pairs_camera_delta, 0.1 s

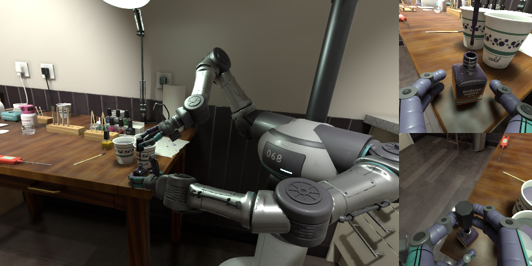R -151 26 508, -84 53 -10, -31 -33 89, 11, tips 0 -12 96, 8 11 97, -8 10 96. L -157 115 525, -68 -3 73, 73 -16 67, 46, tips 0 31 96, 8 -25 96, -8 -27 97. Camera 1047, 7 -95 -30

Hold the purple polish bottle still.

R: grip=-11 thumb thumb_x=+0 thumb_y=+16 thumb_z=-8 index index_x=+0 index_y=-13 index_z=-5 middle middle_x=+0 middle_y=-13 middle_z=-6 | L: position x=-2 y=+0 z=+1 grip=-8 thumb thumb_x=+0 thumb_y=-4 thumb_z=+0 index index_x=+0 index_y=+5 index_z=+0 middle middle_x=+0 middle_y=+5 middle_z=+0
